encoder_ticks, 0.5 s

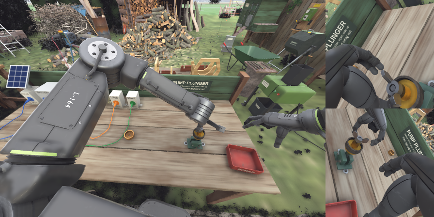R joints 90 84 -79 124 103 -62 -12, 421 -264 232, 0 0 -100, 63 78 0, 81, tips 13 -11 103, 20 89 104, 6 90 105, -9 34 56, -17 32 51. L joints 111 9 -115 109 62 -60 95, 474 -73 155, 0 0 -100, -96 29 0, 53, tips 10 -7 104, 20 -72 105, 5 -73 105, -8 -34 56, -17 -33 50. Torso joints 717. Base. Camera 132 19 570, 69 18 -70, 25 -97 0
3068,3001,1148,3460,3220,1337,1915,81,13,-11,103,20,89,104,6,90,105,-9,34,56,-17,32,51,3310,2154,735,3287,2753,1364,3133,53,10,-7,104,20,-72,105,5,-73,105,-8,-34,56,-17,-33,50,717,0,0,2048

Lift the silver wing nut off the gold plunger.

3068,3000,1148,3460,3219,1337,1916,81,13,-10,103,20,89,104,6,90,105,-9,34,56,-17,32,51,3291,2093,756,3219,2774,1353,3118,54,12,-6,104,20,-72,105,5,-73,105,-8,-34,56,-17,-33,50,717,0,0,2048
